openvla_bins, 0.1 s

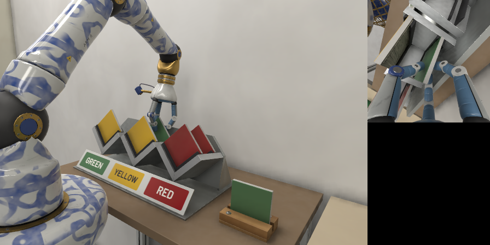R -84 17 902, -15 99 5, 59 5 81, 19, tips 0 -18 146, 15 9 146, -15 9 146. Base. Camera 381, 2 -97 -22

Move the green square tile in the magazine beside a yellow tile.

128 128 128 128 128 128 24 128 125 128 127 128 128 129 128 128 128 128 128
